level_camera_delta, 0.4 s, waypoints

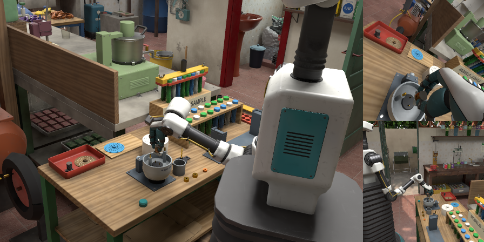R -47 727 1279, 0 100 1, -52 -1 85, 13, tips 15 34 124, 24 61 125, 5 62 124, -10 43 56, -22 41 51. Base. Camera 881, 3 43 90, 100 -6 0

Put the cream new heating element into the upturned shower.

R501527500500500500488t503524490i497484493m500489495r500499500l500500500 B500500500
